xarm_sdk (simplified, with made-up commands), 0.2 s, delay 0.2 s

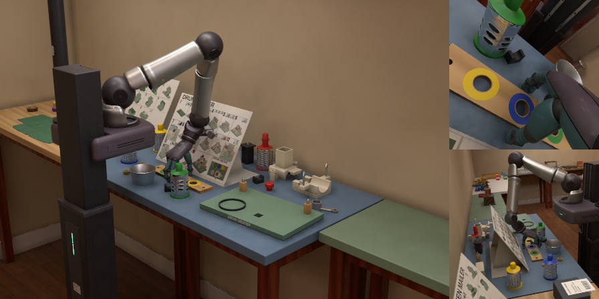R 315 -10 895, 0 0 -100, -100 4 0, 82, tips 15 -2 125, 24 95 125, 6 96 125, -10 40 66, -21 39 60. Base. Camera -1103 -1706 1759, 66 68 -32, 72 -70 0
arm.set_servo_cartesian([315.3, -10.3, 894.8, -179.8, -0.2, -92.3])
arm.set_gripper_position(728)
arm.move_thumb(15.0, -1.7, 124.7)
arm.move_index(23.9, 95.4, 125.4)
arm.move_middle(6.4, 95.6, 125.3)
arm.move_ring(-9.9, 40.1, 66.3)
arm.move_little(-21.4, 39.0, 60.1)
base.move(0.0, 0.0, 0.0)

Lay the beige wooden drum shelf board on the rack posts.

arm.set_servo_cartesian([314.9, -10.1, 894.6, -179.8, -0.2, -92.3])
arm.set_gripper_position(649)
arm.move_thumb(15.0, 1.3, 124.7)
arm.move_index(23.9, 89.3, 125.4)
arm.move_middle(6.5, 90.6, 125.3)
arm.move_ring(-10.7, 40.1, 66.3)
arm.move_little(-20.9, 39.0, 59.6)
